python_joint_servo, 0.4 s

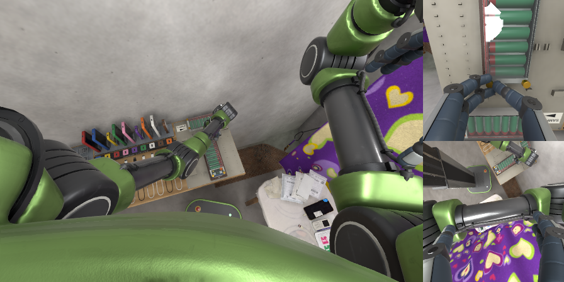R joints -3 76 130 -2 114 2, 272 -207 1622, 0 0 -100, 100 0 0, 126, tips 0 -75 146, 12 74 147, -12 74 147. L joints -24 24 51 -28 -105 -47, 523 81 902, -2 0 -100, -34 94 1, 0, tips 0 7 145, 12 -11 147, -12 -3 145. Torso joints 832. Base. Head 10 66. Camera 95 9 1814, 40 7 -91, 17 -99 0
right.servo_j([-0.056, 1.334, 2.264, -0.039, 1.989, 0.027])
right.gripper.move(0.126)
right.move_thumb(0.000, -0.075, 0.146)
right.move_index(0.012, 0.074, 0.147)
right.move_middle(-0.012, 0.074, 0.147)
left.servo_j([-0.414, 0.424, 0.897, -0.494, -1.827, -0.816])
left.gripper.move(0.000)
left.move_thumb(0.000, 0.007, 0.145)
left.move_index(0.012, -0.011, 0.147)
left.move_middle(-0.012, -0.003, 0.145)
torso.move(0.832)
base.move(0.000, 0.000, 0.000)
head.move(0.170, 1.149)

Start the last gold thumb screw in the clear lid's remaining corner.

right.servo_j([-0.056, 1.334, 2.265, -0.039, 1.989, 0.027])
left.servo_j([-0.462, 0.218, 1.199, -0.723, -1.359, -1.576])
left.gripper.move(0.001)
left.move_thumb(0.000, 0.000, 0.142)
left.move_index(0.012, -0.004, 0.145)
left.move_middle(-0.012, -0.001, 0.144)
head.move(0.168, 1.147)
